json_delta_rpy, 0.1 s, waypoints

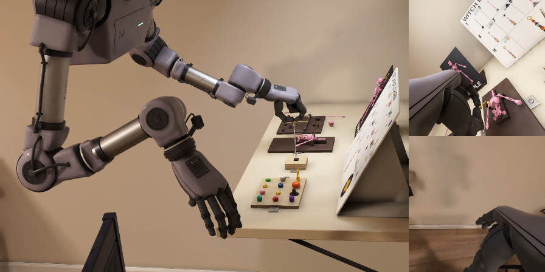R 326 -305 162, -8 23 -97, 84 -51 -19, 96, tips 15 -12 123, 26 105 124, 5 106 125, -16 106 122, -40 102 103. L 377 525 82, 24 22 -95, -96 -11 -27, 0, tips 16 -38 109, 21 -52 110, 5 -44 65, -12 -42 57, -28 -40 52. Base. Camera 678 -1446 724, -28 91 -32, 96 26 -11

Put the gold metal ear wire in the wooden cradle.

{"right": {"position": {"x": 0.8, "y": -0.6, "z": 0.4}, "thumb": {"thumb_x": 0.0, "thumb_y": 0.1, "thumb_z": 0.0}, "index": {"index_x": 0.0, "index_y": -0.1, "index_z": 0.0}, "ring": {"ring_x": 0.0, "ring_y": -0.1, "ring_z": 0.0}}, "left": {"position": {"x": 20.9, "y": 3.4, "z": -1.5}, "rotation": {"roll": -6.5, "pitch": -2.6, "yaw": 20.0}, "thumb": {"thumb_x": 1.1, "thumb_y": -4.9, "thumb_z": -2.9}, "index": {"index_x": 0.0, "index_y": 3.9, "index_z": -2.1}, "middle": {"middle_x": 0.0, "middle_y": 0.0, "middle_z": 0.4}, "ring": {"ring_x": 0.1, "ring_y": 0.5, "ring_z": 0.4}, "little": {"little_x": 0.2, "little_y": 0.9, "little_z": 0.6}}, "base": {"forward": 0.1, "left": -0.1, "turn_left": 0.0}}
